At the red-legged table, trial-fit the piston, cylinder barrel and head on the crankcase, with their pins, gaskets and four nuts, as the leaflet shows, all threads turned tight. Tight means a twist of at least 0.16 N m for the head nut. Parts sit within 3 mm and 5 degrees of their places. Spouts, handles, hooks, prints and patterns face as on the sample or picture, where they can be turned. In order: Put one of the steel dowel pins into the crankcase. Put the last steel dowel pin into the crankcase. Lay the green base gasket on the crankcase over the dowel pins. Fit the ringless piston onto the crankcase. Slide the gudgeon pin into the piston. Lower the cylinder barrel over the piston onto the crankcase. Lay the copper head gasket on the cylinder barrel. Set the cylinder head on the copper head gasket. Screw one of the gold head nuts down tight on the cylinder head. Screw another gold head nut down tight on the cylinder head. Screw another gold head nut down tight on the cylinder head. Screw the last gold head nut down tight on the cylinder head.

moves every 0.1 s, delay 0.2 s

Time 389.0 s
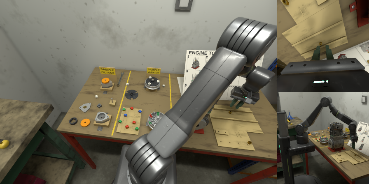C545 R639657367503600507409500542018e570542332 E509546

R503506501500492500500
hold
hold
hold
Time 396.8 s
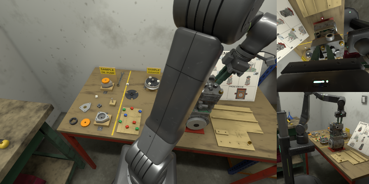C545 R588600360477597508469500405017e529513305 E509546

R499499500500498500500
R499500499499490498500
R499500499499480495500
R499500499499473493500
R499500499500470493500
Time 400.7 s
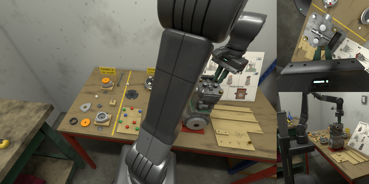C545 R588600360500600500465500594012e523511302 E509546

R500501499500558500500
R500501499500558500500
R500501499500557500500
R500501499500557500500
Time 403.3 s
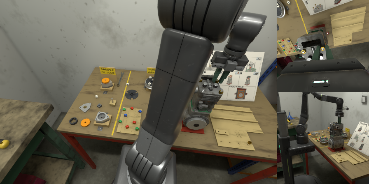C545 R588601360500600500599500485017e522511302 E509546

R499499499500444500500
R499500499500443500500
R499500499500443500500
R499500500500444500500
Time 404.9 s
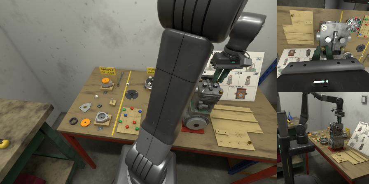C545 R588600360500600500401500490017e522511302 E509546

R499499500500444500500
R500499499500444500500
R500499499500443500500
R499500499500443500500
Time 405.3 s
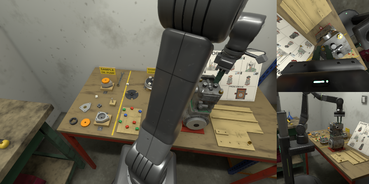C545 R588601360500600500442500418017e523511303 E509546

R499500500501444500500
R499499500501444500500
R499499499500447500483
R499499499500467500500
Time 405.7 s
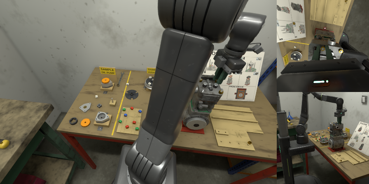C545 R588601360500600500523500403017e523511303 E509546

R499500500500488500500
hold
R499500500500504500500
R499500500500524500500
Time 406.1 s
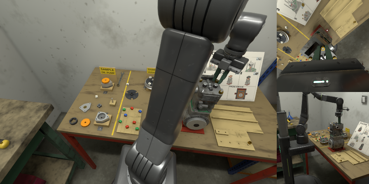C545 R588600360500600500568500426014e523511303 E509546

R499500500500545500500
R499500500500555500500
R499500500500556500500
R499500500500556500500
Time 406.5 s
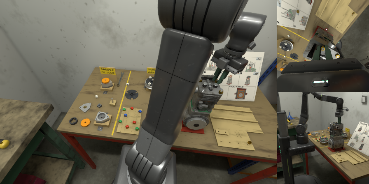C545 R588600360500600500539500408014e523511303 E509546

R499500500500557500500
R499500500500557500500
R499500500499556500500
R499500500499556500500
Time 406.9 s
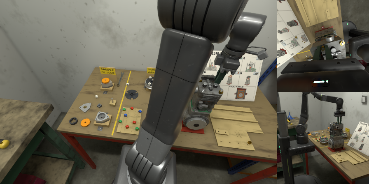C545 R588601360500600500456500410014e522511302 E509546

R499500500500557500500
R500500500500557500500
R500500500500556500500
R500500500500556500500
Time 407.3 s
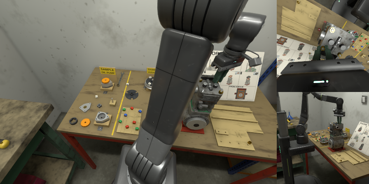C545 R588601360500600500404500474014e522511302 E509546

R500500500500557500500
R500500500500557500500
R500500500500556500500
R500500500500556500500
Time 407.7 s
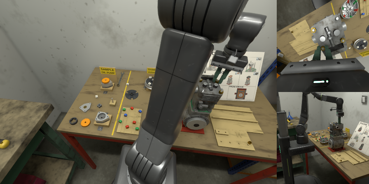C545 R588601360500600500417500555014e523511303 E509546

R500500500500557500500
R500500500500557500500
R500500500500556500500
R500499500500556500500
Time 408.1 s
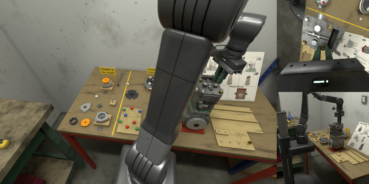C545 R588601360500600500486500599014e523511303 E509546

R500499500499557500500
R500499500499557500500
R500499500500556500500
R500499500500556500500
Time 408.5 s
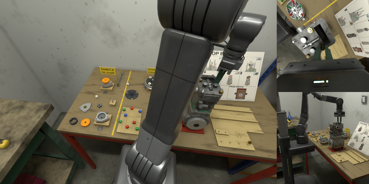C545 R588601360500600500565500576014e523511303 E509546

R500499500500557500500
R500499500500557500500
R500499500500552500500
R500499500500533500500
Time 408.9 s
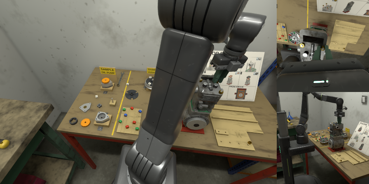C545 R588601360500600500600500501014e523511303 E509546

hold
hold
hold
R500499500500500500510
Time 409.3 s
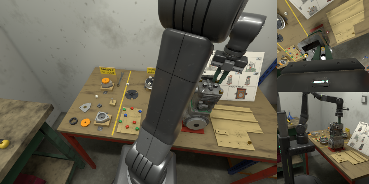C545 R588601360500600500588500452014e523511303 E509546

R500499500500500500503
R500499500500487500500
R500499500500464500500
R499499500500448500500
R499500499501443500500
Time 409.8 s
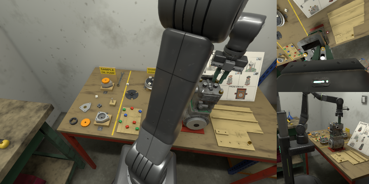C545 R588601360500600500591500458017e523511303 E509546

R499500499501443500500
R499500499500444500500
R499499500500444500500
R499499500500443500500
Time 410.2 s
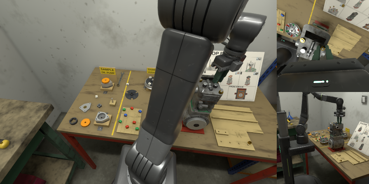C545 R588601360500600500589500547017e523511302 E509546

R499500499500443500500
R499500499500444500500
R499499499500444500500
R499499500500444500500
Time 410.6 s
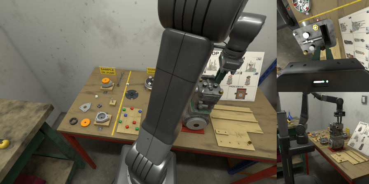C545 R588601360500600500533500594017e523511303 E509546

R499500500500443500500
R499500500500443500500
R500499499500444500500
R500499499500444500500
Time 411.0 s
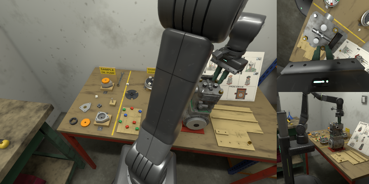C545 R588601360500600500442500582017e523511303 E509546

R499500499500443500500
R499500500500443500500
R499499500500444500500
R499499499500444500500
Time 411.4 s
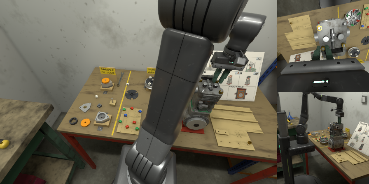C545 R588601360500600500402500521017e523511303 E509546

R499499499501443500500
R499500499501443500500
R499500500500444500500
R499499500500444499500
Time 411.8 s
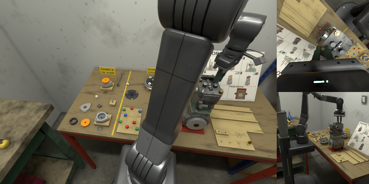C545 R588601360500600500427500432017e523511302 E509546

R499499500500444500500
R499500499500443500500
R500500499500443500500
R499499499500444500500
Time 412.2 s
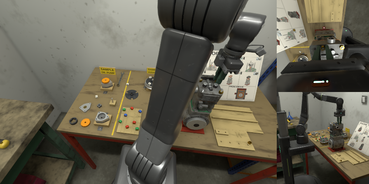C545 R588601360500600500502500400017e523511303 E509546

R499499500500457500483
R499500500501479500500
R499500500501494500500
hold
